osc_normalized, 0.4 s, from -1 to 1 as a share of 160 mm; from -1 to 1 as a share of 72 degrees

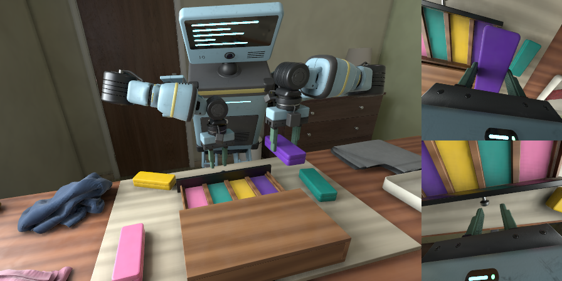R 368 -64 893, 0 0 -100, 28 -96 0, 36. L 457 137 995, 0 0 -100, -19 98 0, 58. Base. Camera 1052 -84 1277, -92 -1 -39, 1 100 -5

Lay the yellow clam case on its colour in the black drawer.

[0.005, -0.544, 0.071, -0.005, 0.000, 0.295, -0.39, -0.006, -0.229, -0.390, 0.000, 0.000, 0.000, 0.04, 0.000, 0.000, 0.000]
